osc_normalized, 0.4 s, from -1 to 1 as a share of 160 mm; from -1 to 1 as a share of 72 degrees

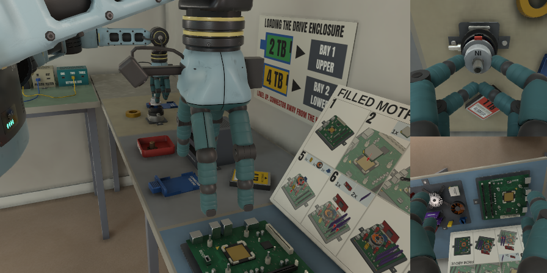R 420 -375 1073, 0 0 -100, 0 100 0, 112, tips 19 -66 131, 19 66 131, -19 66 131, -19 -66 131. L 473 525 911, -1 0 -100, -12 99 0, 27, tips 19 21 131, 19 -22 131, -19 -6 127, -19 7 127. Base. Camera 329 -697 1248, 24 90 -38, 97 -25 2

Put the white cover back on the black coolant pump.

[0.000, 0.000, 0.000, 0.000, 0.000, 0.000, -1.00, 0.000, 0.000, 0.000, 0.000, 0.000, 0.000, 0.000, 0.000, 0.000, 0.000, 0.000, 0.000, -0.002, -0.001, -0.005, 0.000, 0.000, 0.000, 0.78, 0.000, 0.049, 0.018, 0.000, -0.068, 0.031, 0.000, -0.069, 0.030, 0.000, 0.066, 0.024, 0.000, 0.000, 0.000]
